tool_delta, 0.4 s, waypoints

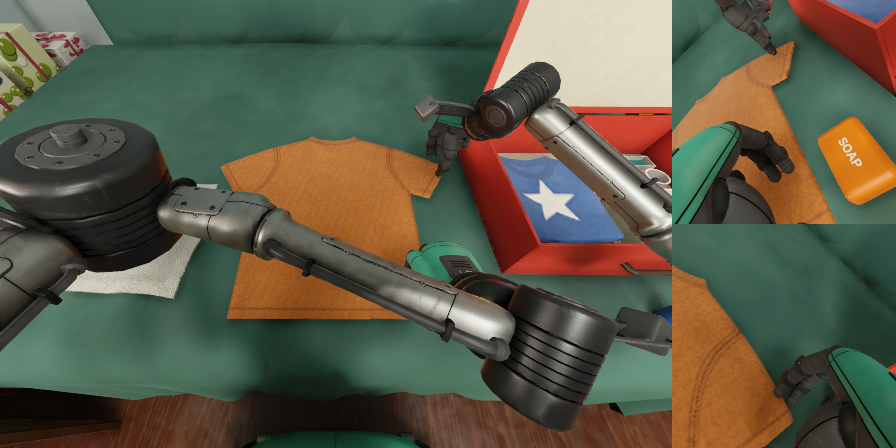R 208 374 406, 0 100 0, 2 0 100, 45, tips 15 17 125, 24 77 125, 6 77 125, -10 40 66, -21 39 60. L 144 374 129, 0 100 0, -2 0 -100, 45, tips 15 -17 124, 24 -77 125, 6 -77 125, -10 -40 66, -21 -39 59. Base. Head 0 27. Camera 434, 0 83 55, 100 0 0

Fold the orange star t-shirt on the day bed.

R501501544499500500501t500500500m500499500r500500499l500500500 L500493541500500500499t500500501i500500500m500501500r500500500l500500500 B500500500
